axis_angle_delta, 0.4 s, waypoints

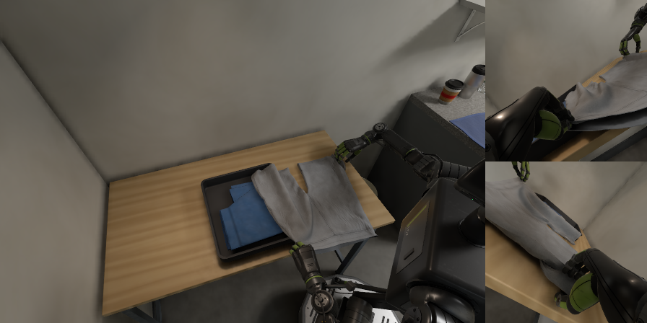R 348 -533 25, 26 28 -92, 63 68 38, 38, tips 15 20 124, 21 74 125, 4 74 125, -13 75 122, -28 77 109. L 349 41 85, 42 -46 -78, -54 57 -62, 0, tips 12 -43 123, 21 -49 125, 4 -52 127, -12 -47 122, -27 -49 109. Base. Camera 305 466 1029, 37 -55 -75, -86 -52 -4

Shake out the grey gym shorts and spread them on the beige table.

right position: 0.1 0.2 -0.2; rotation: 0.50 0.85 0.16 0.1; gripper: 3.1; thumb: 0.0 0.3 0.0; index: 0.0 -0.4 0.0; middle: 0.0 -0.4 0.0; ring: 0.0 -0.6 0.0; little: 0.0 -0.6 0.0
left position: 0.0 0.0 0.0; rotation: 0.47 0.82 0.32 0.1; thumb: 1.0 -4.1 -2.7; index: -0.4 2.5 -1.5; middle: 0.1 1.7 -1.0; ring: 0.0 -0.1 0.0; little: 0.0 0.0 0.0
base: 0.0 0.0 0.0
